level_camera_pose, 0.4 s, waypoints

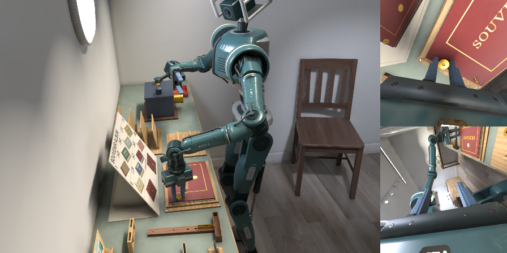R -74 628 1677, 28 16 -95, -3 99 16, 60. L -86 876 1131, 0 100 1, 91 0 41, 24. Base. Camera 909, -2 45 89, 100 5 0
R482657669528516405497599516060 L479719533500600501591500541024 B500500500

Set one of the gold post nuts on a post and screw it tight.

L479719533500600501595500532000
